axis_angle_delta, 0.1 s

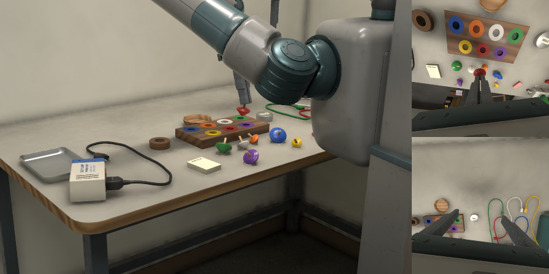R 716 -95 263, 0 0 -100, 0 -100 0, 128. L 442 103 128, -29 -8 -95, 47 -88 -7, 5. Camera -816 885 519, 84 -44 -32, -46 -89 1

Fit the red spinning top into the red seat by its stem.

right position: 0.0 0.0 0.0
left position: 4.3 1.2 -0.9; rotation: -0.69 0.53 0.49 9.3; gripper: 0.0
